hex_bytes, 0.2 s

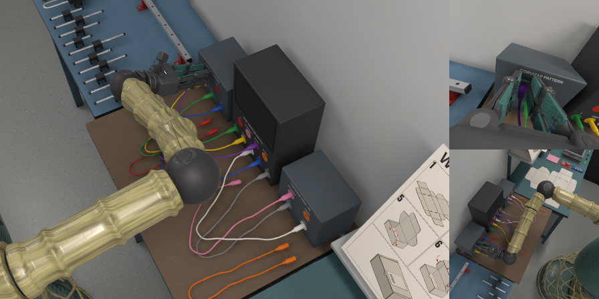R -73 1213 1073, 83 31 46, 48 0 -88, 22. Camera 1333, 0 83 55, 100 0 0

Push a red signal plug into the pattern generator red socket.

8AC82B758800800800CDA
